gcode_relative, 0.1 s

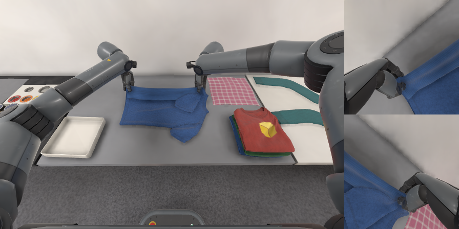R 698 -140 842, -29 -1 -96, 96 0 -29, 0, tips 17 44 121, 25 58 124, 6 57 124, -13 52 121. L 700 224 845, -28 0 -96, -96 0 28, 0, tips 17 -44 120, 25 -60 124, 6 -57 124, -13 -53 121. Base. Head 0 50. Camera 127 0 1320, 64 0 -77, 0 -100 0

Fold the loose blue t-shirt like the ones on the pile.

T1 G91 G1 X7.5 Y0.8 Z-6.5 A0.0 B0.5 C0.0 S0.0
T2 G91 G1 X8.8 Y-0.1 Z-6.3 A0.0 B0.8 C0.0 S0.0
